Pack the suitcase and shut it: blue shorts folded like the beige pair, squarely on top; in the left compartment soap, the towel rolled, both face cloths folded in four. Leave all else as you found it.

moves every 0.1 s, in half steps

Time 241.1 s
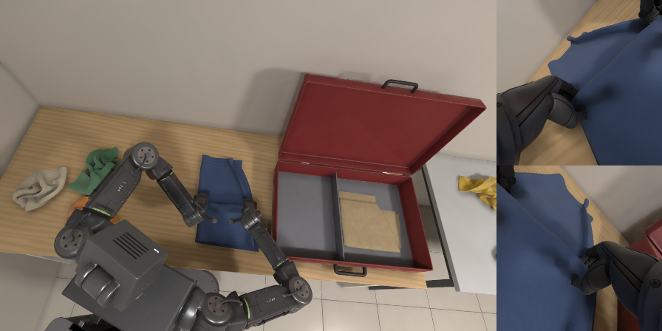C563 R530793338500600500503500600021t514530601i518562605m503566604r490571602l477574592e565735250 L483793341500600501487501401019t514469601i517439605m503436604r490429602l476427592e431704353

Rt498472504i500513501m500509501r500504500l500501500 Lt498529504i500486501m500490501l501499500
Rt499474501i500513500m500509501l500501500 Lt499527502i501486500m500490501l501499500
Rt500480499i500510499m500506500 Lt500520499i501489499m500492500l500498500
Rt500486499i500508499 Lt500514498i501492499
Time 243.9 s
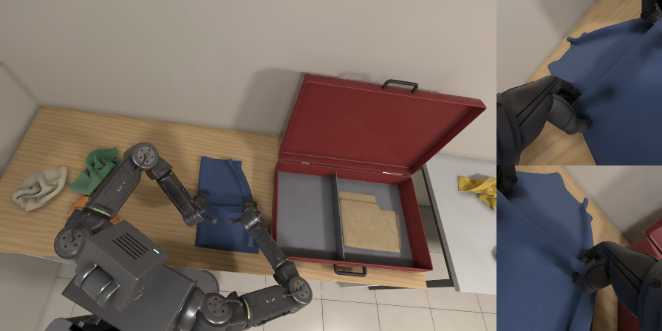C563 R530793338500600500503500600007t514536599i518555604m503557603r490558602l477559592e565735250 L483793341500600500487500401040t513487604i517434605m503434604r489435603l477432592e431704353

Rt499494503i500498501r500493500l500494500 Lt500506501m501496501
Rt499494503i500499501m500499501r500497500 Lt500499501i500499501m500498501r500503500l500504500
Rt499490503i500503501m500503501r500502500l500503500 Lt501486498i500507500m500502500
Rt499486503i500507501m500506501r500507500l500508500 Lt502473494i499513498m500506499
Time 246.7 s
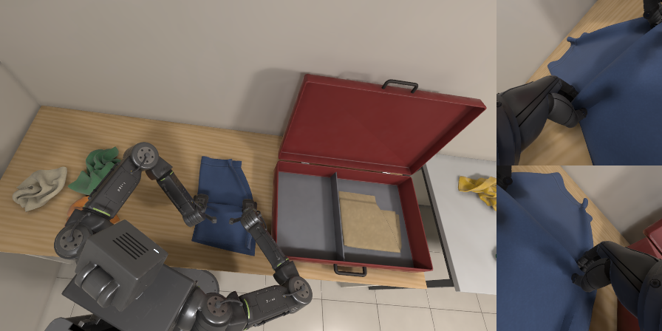C563 R530793338500600500503500600004t513535602i518551605m503552605r490551602l477551592e565735250 L483793341500600501487501401005t514466602i517448605m503448604r489449603l477449592e431704353

Rt503522488i499485494m500492497r500497500l500498500 Lt503478489i499516494r500503499l500502500
Rt503522488 Lt503477488i499517493m501507497r500504499l500502500
Rt503522488m501492497r500496499
Ri500484494r500496499l500499500
Rt504523488i500484494m501492497l500499500 Lm500507498
hold
Rt503524487m500492497l500499500 Li501518494
Ri498484493r500496499l500499500 Ll500501500
Rm500491497 Lm500507497r501503500
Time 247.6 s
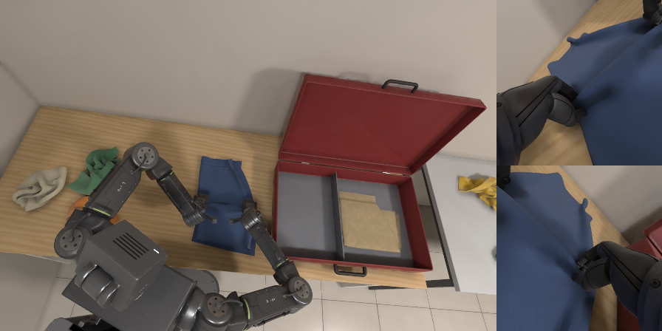C563 R530793338500600500503500600002t513536602i518550605m504551604r489549603l477548592e565735250 L483793341500600501487501401004t513466602i515448605m504449604r489451603l477452592e431704353

Ri498483493l500499500 Lt503476487i502518493m500508497
Ll500501500
Li501519493r500503499
Rt504525487l500499500 Lt502475487
Lt502475487
Ri501483493 Lr500503499
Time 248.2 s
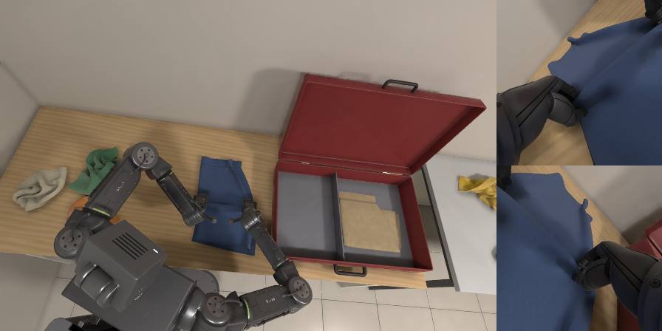C563 R529792338500600500503500600002t512536603i516550605m503550605r489548603l477546592e565735250 L483793341500600501487501401004t514466602i518449606m503450605r489452603l477453592e431704353

Rt504525486 Lm501508497r500504499l500501500
Rr501496499
R499502499i499482493 L499502499i498519492
R499492499 L499492499t502474486
R499482499m500491497 L499482499e499484501
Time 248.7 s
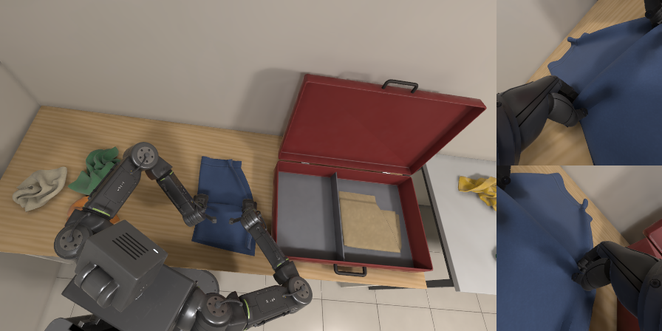C563 R529792338500600500503500600002t513536603i515550605m503550605r489547603l477546592e565735250 L483792341500600500487501401004t514466602i515449605m504450605r489453603l476454592e431704353

R499472499m501491496l500499500 L499472499e497474503
R499464499t504526486i502482492 L499464499
R499460499m501491496 L497460497
R497458500501500499500 L497458500e497462500
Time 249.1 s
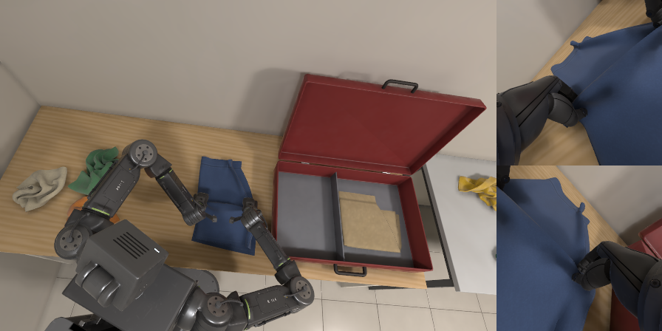C563 R530788338500600500503500600001t512536603i513550605m504549605r489546603l477545592e566733250 L483787341500600500487500401004t513466603i514449605m504451605r489453603l476454592e430700354

R499452501504500499500 L496454501503502500500e500452497
R499446501507502499500t504526485r500497499l500499500 L496448501507502499500e509440492
R499440501510502499500i503481492 L497442500510502499500e513434488
R499436501513502499500 L497438500513502499500e513430485
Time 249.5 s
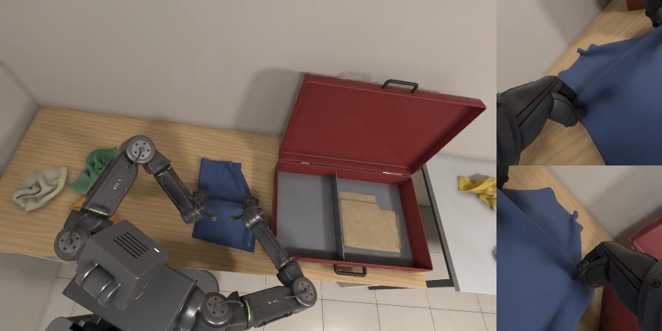C563 R530779339500600503503497600001t513536603i515550605m503549605r489546603l477545592e568731249 L483780342501600503486503401004t513466602i514449605m504451605r489453603l476454592e431691353

R499436501513502499500 L497436503513502499500e511428482
R499436501513502499500t502527485 L497434503513502499500e511430479
R497434503511502500500i496482492m500491496r500497500 L497434503513502499500e507430478
R496434501511502500500 L496434501513502499500e505432476
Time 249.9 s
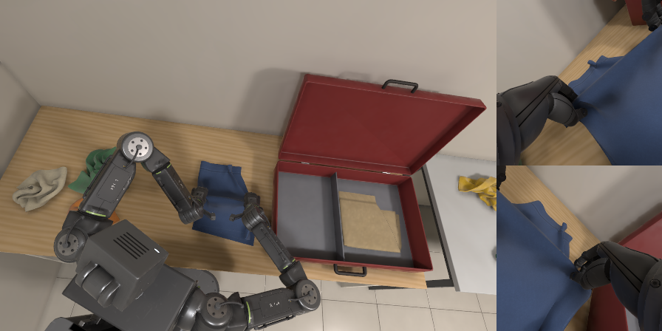C563 R530769339501599510505490599001t517535603i521549606m503549605r489545602l477544592e569727248 L483769342502599510485510402003t514466602i514448605m504451605r489454603l476454592e432680350

R496434501513502499500 L496434501511502498500e501434475
R497436503513504499500t500528484m501491496 L496438501511502498500e497438476
R496454501i492484493l500499500 L496454501
L497474500506500500500
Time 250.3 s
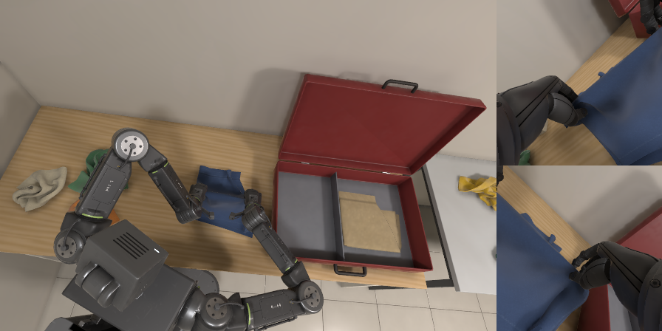C563 R530759340501599517506483598000t517535604i523548605m503548605r489543603l477544592e570725247 L482760343503599516483516403003t514466602i514448605m504451605r489454603l476454592e432670346

hold
Ri497481491
R499498499
R499498499
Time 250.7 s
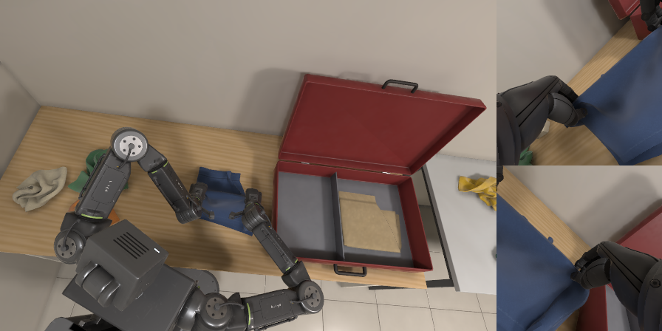C563 R530758340501599517507483598000t515536603i519549606m503548605r489543603l477543592e570724247 L483758343503598517483518403003t514466602i514448605m504451605r489454603l476454592e432669345

hold
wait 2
R494476503506502500500 L495478507504502499500e496472487
R493454504511504498500 L494454514510506496500e490446474
R490436507514508498500 L491436519514508495500e480434469
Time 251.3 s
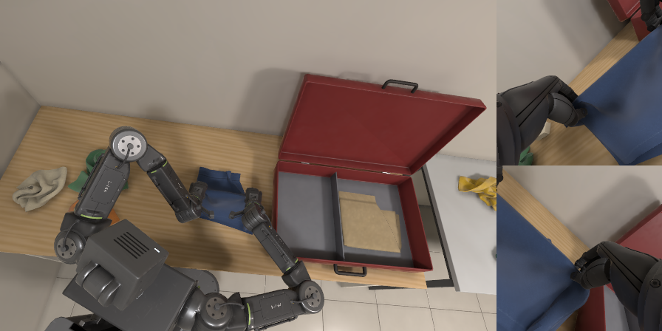C563 R529756341501598519507481598000t515536603i519549606m503548605r489543603l477543592e571724248 L482756344504598519482519403003t514466602i514448605m504451605r489454603l476454592e432665344

R490430507516508496500 L489430521516508496500e471440475
R490428509516508496500 L489428521516508496500e463450480
R490428509517508498500 L491428522516508496500e460454483
R490428509517508498500 L492428521516508496500e457458483
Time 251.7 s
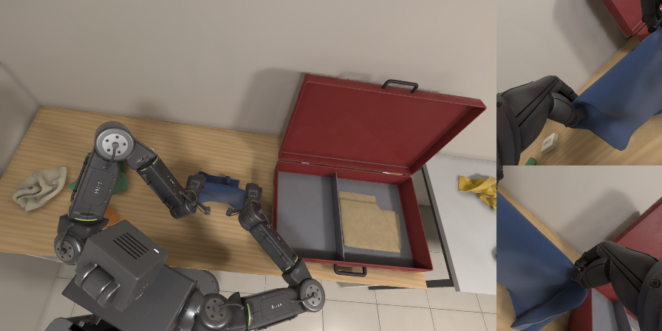C563 R528745342504596528511472595000t515536603i519549606m503548605r489543603l477543592e571722250 L481744348507596527478528406003t514465602i513448605m504451605r489454603l476454592e426656340

R490428509517510498500 L492428521516508496500e455460481
R490428509516510496500 L491428519516508496500e454460480
R490428509516510496500 L489430521516508496500e459454470
R490428509514508498500e500472524 L489430521516508496500e464448457
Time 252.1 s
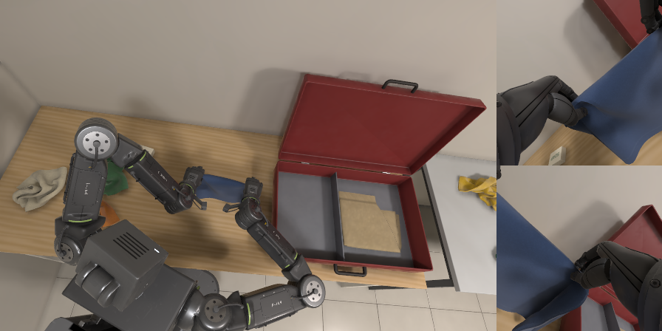C563 R527733345507593536516463592000t515536603i519549606m503548605r489543603l477543592e571720253 L481733352510593535474536410003t514465602i513448605m504451605r489454603l476454592e419649336

R488430508517508498500e502460523 L491430522517508495500e462452459
R491428508517508498500e503450521 L492428521517508495500e458460466
R490432507517508498500e502450520 L491432519516508496500e454470474
R491450505e501464516 L492450512511506498500i503520492e467480484
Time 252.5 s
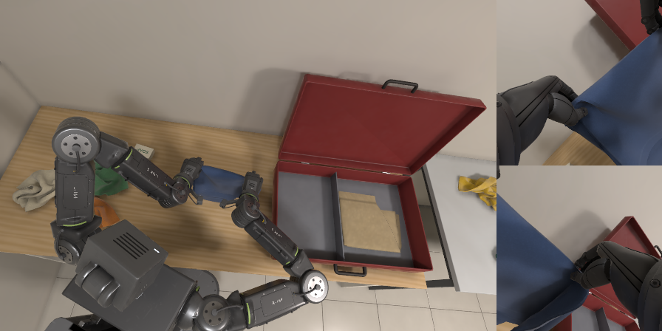C563 R526722346510589544520455587000t515536603i519549606m503548605r489543603l477543592e571713257 L480722356514589542471545415003t514465602i513448606m504451605r489454603l476454592e412642330

R494472503 L494472508e480490494
Le493498498
L499496499501500499500
L499498499
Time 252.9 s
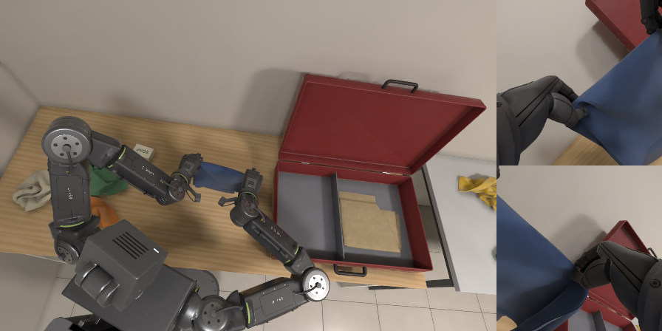C563 R526719347511588546520453586000t515536603i519549606m503548605r489543603l477543592e571710258 L479718357515588544470547417003t514465602i513448606m504451605r489454603l476454592e410641329

Lm500508497
hold
hold
Ll500501500
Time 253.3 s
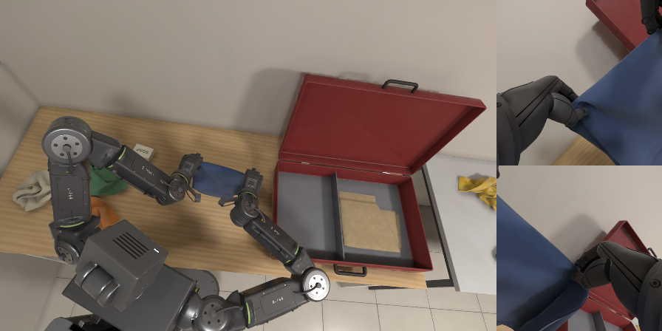C563 R526718347511588546520453586000t515536603i519549606m503548605r489543603l477543592e571710258 L479718357516588545470547417003t514465602i513448606m503451605r489454603l476454592e410641329

hold
hold
hold
hold
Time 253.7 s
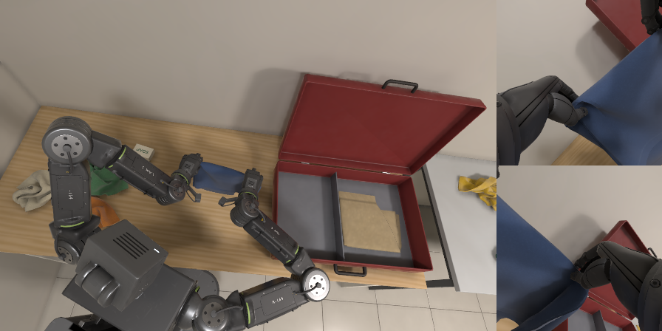C563 R526718347511588546520453586000t515536603i519549606m503548605r489543603l477543592e571710258 L479718357516588545470547417003t514465602i513448606m503451605r489454603l476455592e410641329

hold
hold
hold
hold
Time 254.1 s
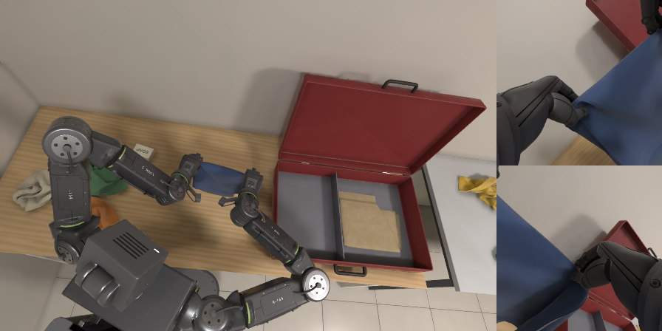C563 R526718347511588546520453586000t515536603i519549606m503548605r489543603l477543592e571710258 L479718357516588545470547417003t514465602i513448606m503451605r489454603l476455592e410641329

hold
hold
hold
hold
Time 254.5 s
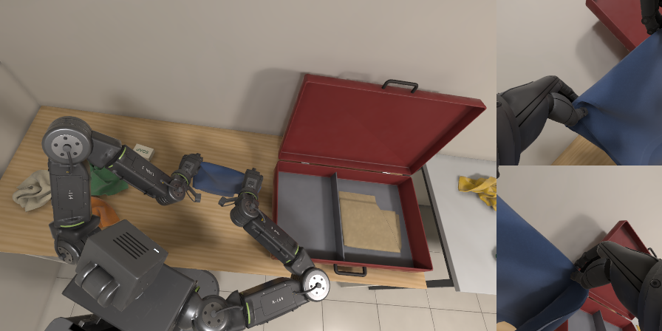C563 R526718347511588546520453586000t515536603i519549606m503548605r489543603l477543592e571710258 L479718357516588545470547417003t514465602i513448606m503451605r489454603l476455592e410641329

hold
hold
hold
hold
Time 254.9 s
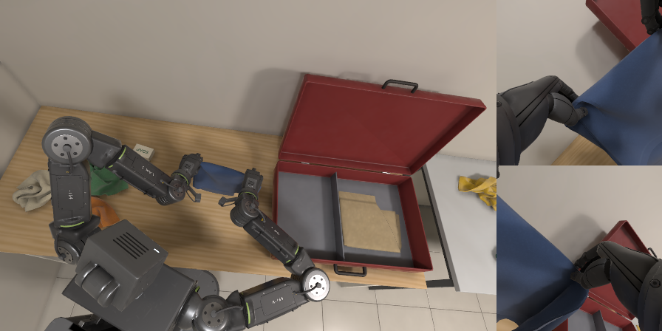C563 R526718347511588546520453586000t515536603i519549606m503548605r489543603l477543592e571710258 L479718357516588545470547417003t514465602i513448606m503451605r489454603l476455592e410641329

hold
hold
hold
hold
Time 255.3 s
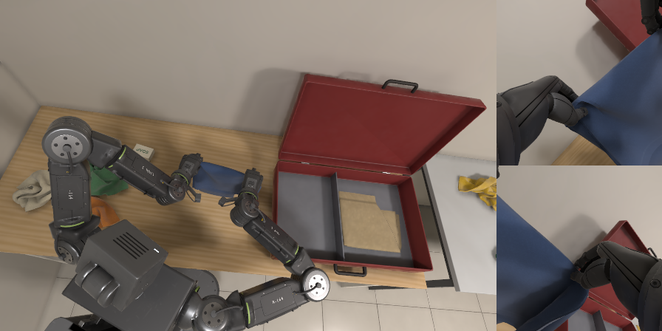C563 R526718347511588546520453586000t515536603i519549606m503548605r489543603l477543592e571710258 L479718357516588545470547417003t514465602i513448606m503451605r489454603l476455592e410641329

hold
hold
hold
hold
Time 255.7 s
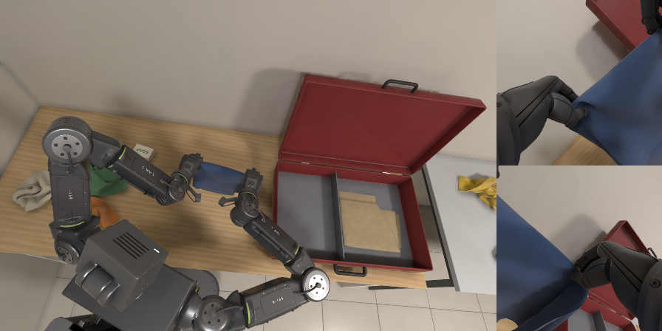C563 R526718347511588546520453586000t515536603i519549606m503548605r489543603l477543592e571710258 L479718357516588545470547417003t514465602i513448606m503451605r489454603l476455592e410641329

hold
hold
hold
hold
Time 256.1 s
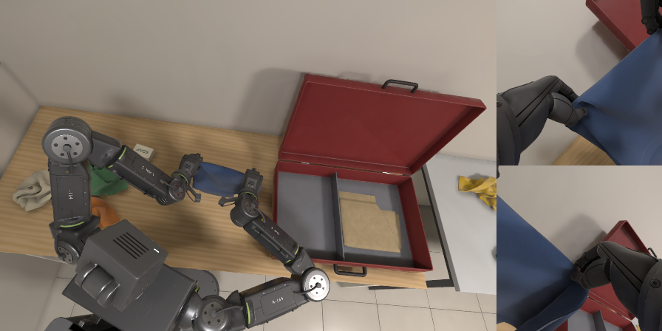C563 R526718347511588546520453586000t515536603i519549606m503548605r489543603l477543592e571710258 L479718357516588545470547417003t514465602i513448606m503451605r489454603l476455592e410641329

hold
hold
hold
hold
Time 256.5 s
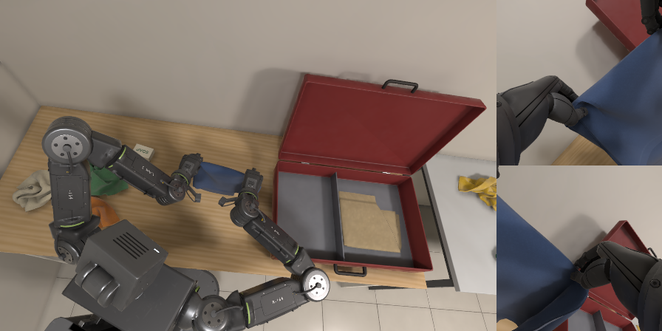C563 R526718347511588546520453586000t515536603i519549606m503548605r489543603l477543592e571710258 L479718357516588545470547417003t514465602i513448606m503451605r489454603l476455592e410641329

hold
hold
hold
hold
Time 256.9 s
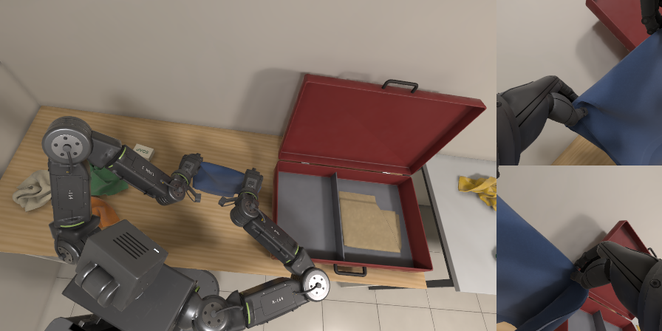C563 R526718347511588546520453586000t515536603i519549606m503548605r489543603l477543592e571710258 L479718357516588545470547417003t514465602i513448606m503451605r489454603l476455592e410641329

hold
hold
hold
hold
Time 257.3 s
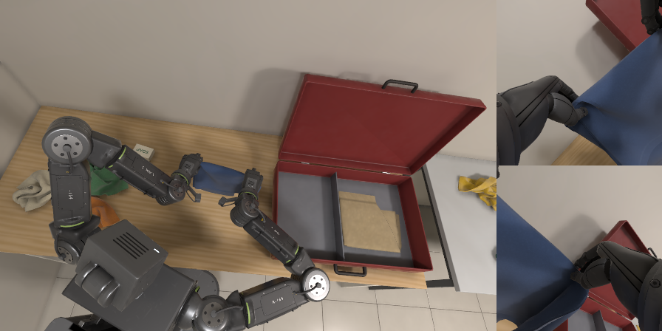C563 R526718347511588546520453586000t515536603i519549606m503548605r489543603l477543592e571710258 L479718357516588545470547417003t514465602i513448606m503451605r489454603l476455592e410641329

hold
hold
hold
hold
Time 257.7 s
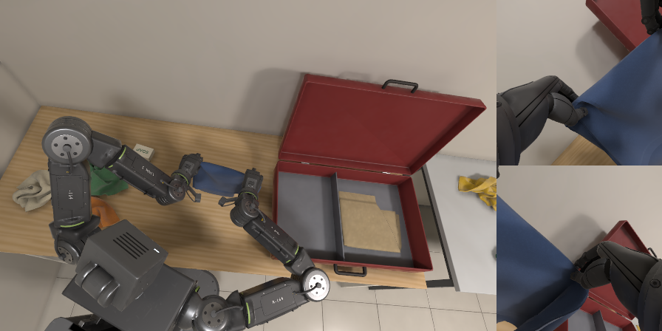C563 R526718347511588546520453586000t515536603i519549606m503548605r489543603l477543592e571710258 L479718357516588545470547417003t514465602i513448606m503451605r489454603l476455592e410641329

hold
hold
hold
hold
hold
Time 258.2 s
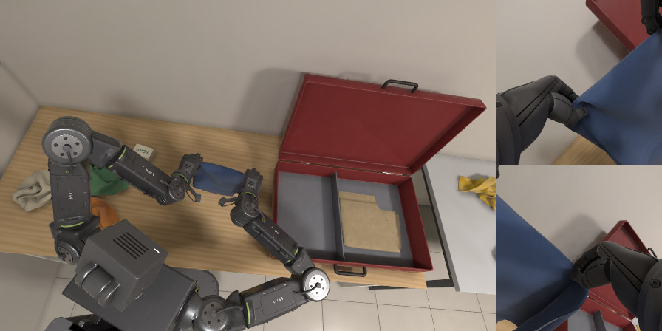C563 R526718347511588546520453586000t515536603i519549606m503548605r489543603l477543592e571710258 L479718357516588545470547417003t514465602i513448606m503451605r489454603l476455592e410641329

hold
hold
hold
hold
R506480500504500499500e503482494 L507480507503504497500
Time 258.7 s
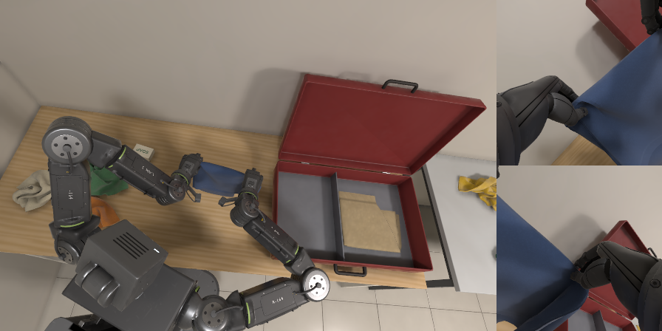C563 R526718347511588546520453586000t515536603i519549606m503548605r489543603l477543592e571710258 L479718357516588545470547417003t514465602i513448606m503451605r489454603l476455592e410641329

R514462503509498498500e508468485 L518462516507508496500
R520448506513498496500e511462479 L526448525512512495500
R521444505514496498500e508472479 L527444527513512493500
R522444507514496498500 L529442528514512492500
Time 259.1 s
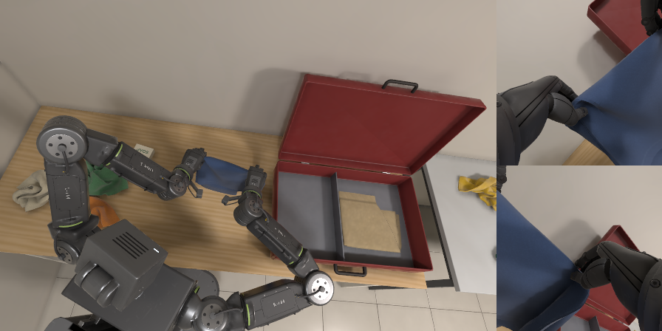C563 R529712348512585551519448583000t515537603i519549606m503548605r489543603l477543592e572705255 L483712361520586548467552421003t514465602i513448606m503451605r489454603l476455592e408639329

R522442507514496498500 L529442528514512492500e477508508
R522442507516496496500 L528442531514512492500e474516519
R522442507516496496500 L528442531514514492500e476518522
R521444505516496496500 L527442529514514492500e476522525
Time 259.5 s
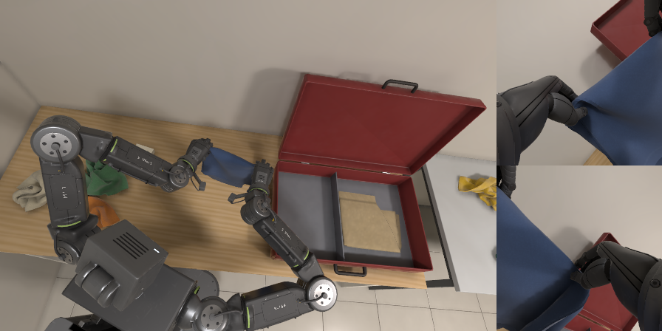C563 R533703350511581557516442580000t515537603i519549606m503548605r489543603l477543592e573703252 L489703366526581552464558427002t515465602i513448606m503451605r489455603l476455592e404641330

R521442505516496496500 L529442528514514492500e479524527
R522442507516498496500e502498493 L529442528514512492500e482524525
R522444507514498498500 L527446527513512493500e485524525
R514460503510498499500 L518460519
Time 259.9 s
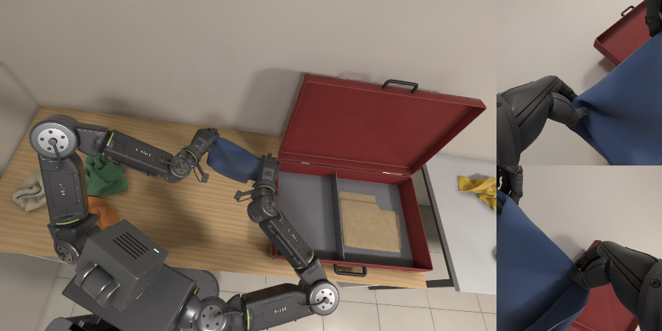C563 R536694351512576564514435575000t515537603i519549606m503548605r489543603l477543592e574702251 L494694371533576556461565435002t515464602i513448606m503451605r489455603l476455592e401644334

hold
L500490503503502497500
hold
R499498499501500499500
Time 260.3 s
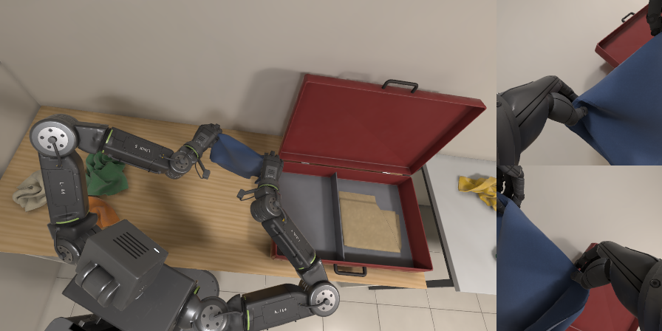C563 R538691352511575566513433573000t515537603i519550606m503548605r489543603l477543592e574701250 L495691372535574557461567437002t515464602i513448606m503451605r489455603l476455592e400645335

hold
hold
hold
hold
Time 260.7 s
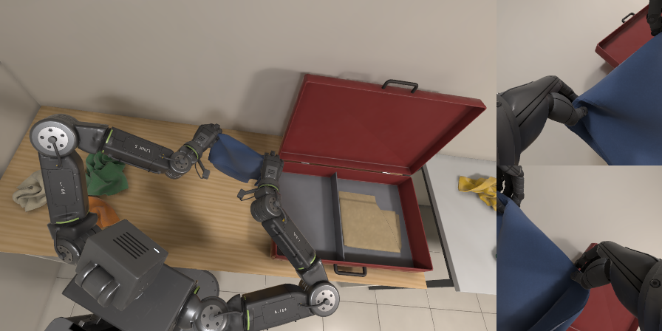C563 R538691352512574566513433573000t515537603i519550606m503548605r489543603l477543592e574702250 L495691372535574557461567437002t515464602i513448606m503451605r489455603l476455592e400646335

hold
hold
B500497501
B501493502
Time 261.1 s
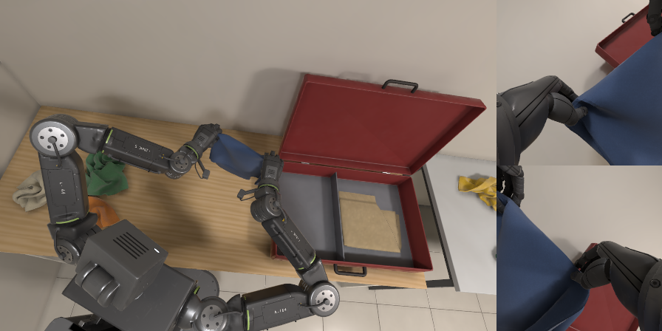C563 R538691352512574566513433573000t515537603i519550606m503548605r489543603l477543592e574702250 L495691372535574557461567437002t515464602i513448606m503451605r489455603l476455592e400646335

B501488503
R502498496 B501483504
B501478505
B502473506
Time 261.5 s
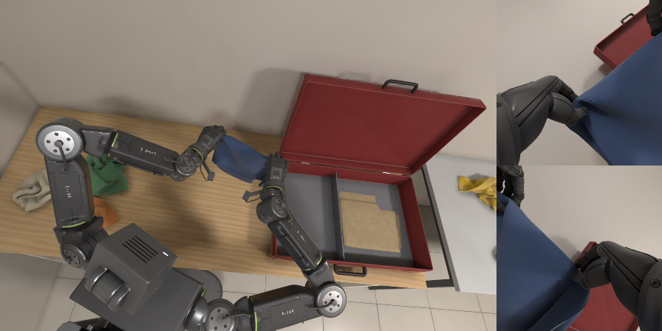C563 R543691350511574566512433573000t515537603i519550606m503548605r489543603l477543592e580702249 L500691370535574557461567437002t515464602i513448606m503451605r489455603l476455592e405646332

B503468508
B503464509
B503460510
B503456511
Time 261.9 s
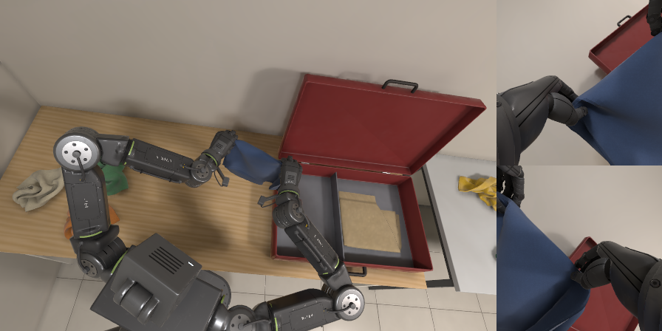C563 R554691348509574566510433574000t516537603i519550606m503548605r489543603l477543592e594702247 L511691367533574558463567436002t515464602i513448606m503451605r489455603l476455592e417646326

B504452512
B504449512
B505446513
B505442514
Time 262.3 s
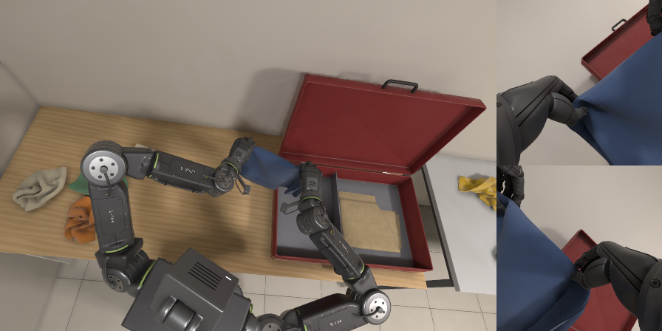C563 R570691344507574567507433574000t516537603i519550606m503548605r489543603l477543592e613702245 L526691361531574559465567434002t515464602i513448606m503451605r489455603l476455592e434646317

B505439515
B505437515
B505435516
B506432517
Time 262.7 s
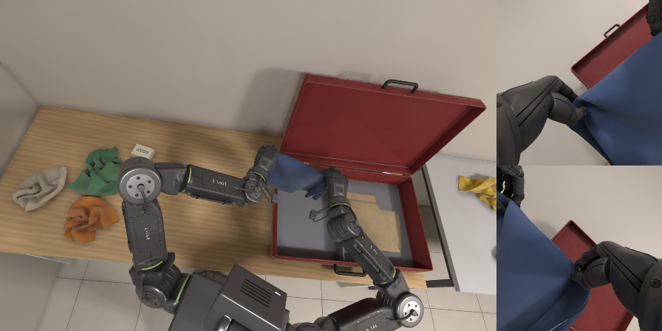C563 R590691340504574567504433574000t516537603i519549606m503548605r489543603l477543592e638702243 L545691355528574561468567433002t515464602i513448606m503451605r489455603l476455592e455646307

B506431517
B506430517
B506429517
B506428518
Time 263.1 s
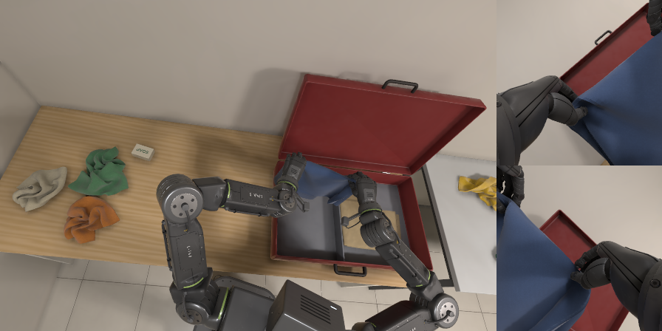C563 R613691337501574567500433574000t516537603i519549606m503548605r489543603l477543592e665702243 L567691350525574562472567431002t515464602i513448606m503451605r489455603l476455592e480646297

B506428518
B506428517
B506428517
B506429517
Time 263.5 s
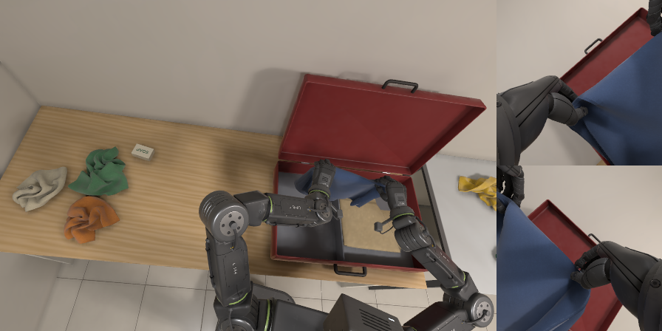C563 R636691335497574567496433574000t516537603i519549606m503548605r489543603l477543592e694702243 L590691345522574563475567430002t515464602i513448606m503451605r489455603l476455592e505646288

B506431517
B506433517
B506434516
B505436516
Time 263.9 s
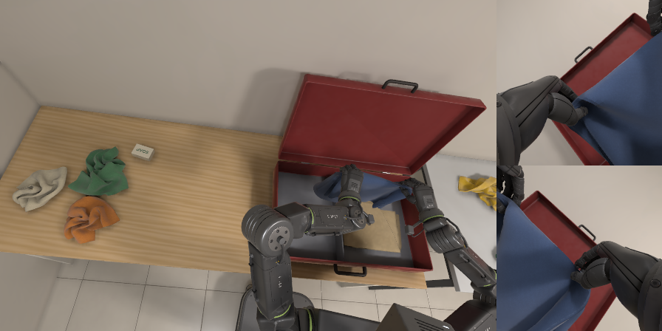C563 R658691334494574567493433574000t516537603i519549606m503548605r489543603l477543592e720702246 L612691342519574564479567429002t515464602i513448606m503451605r489455603l476455592e530646281

B505438515
B505441514
B505444513
B504448513
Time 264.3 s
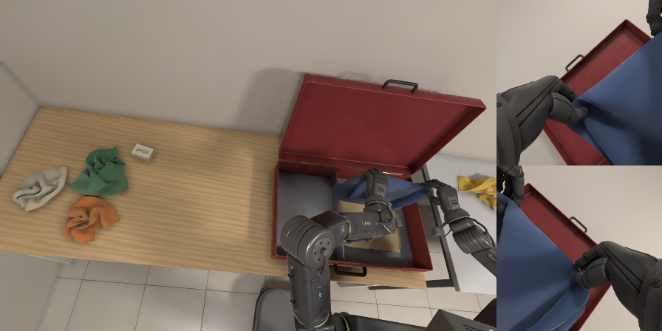C563 R678691334491574566490433573000t516537603i519549606m503548605r489543603l477543592e743702249 L632691340516574565482567428002t515464602i513448606m503451605r489455603l476455592e552646276

B504451512
B504455511
B503459510
B503463509
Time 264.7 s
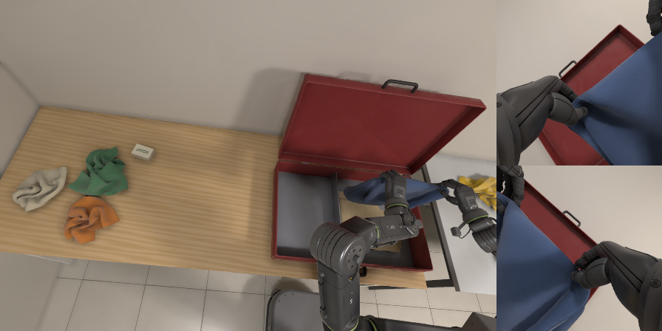C563 R693691335489574566487433573000t516537603i519549606m503548605r489543603l477543592e761702252 L646691340514574566484567427002t515464602i513448606m503451605r489455603l476455592e568646272

B502467508
B502472507
B502477506
B502482505
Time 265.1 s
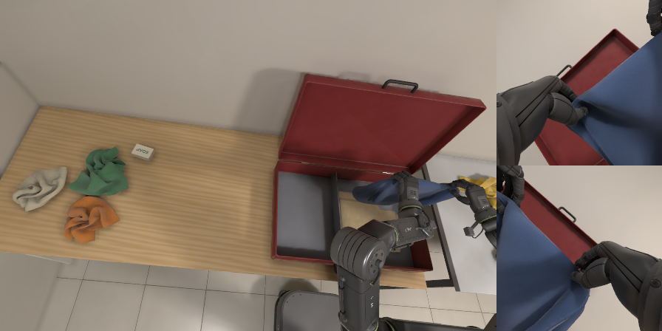C563 R703691335487574566486433573000t516537603i519549606m503548605r489543603l477543592e772702254 L656691339512574566486567427002t515464602i513448606m503451605r489455603l476455592e579646271

B501486503
B500491502
hold
hold
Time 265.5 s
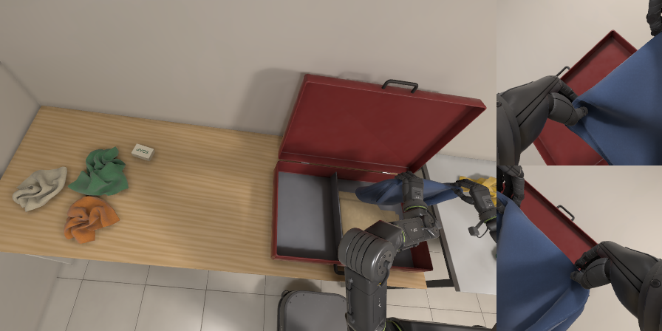C563 R706691336487574566485433573000t516537603i519549606m503548605r489543603l477543592e776702255 L659691339512574566486567427002t515464602i513448606m503451605r489455603l476455592e583646270

hold
hold
hold
hold
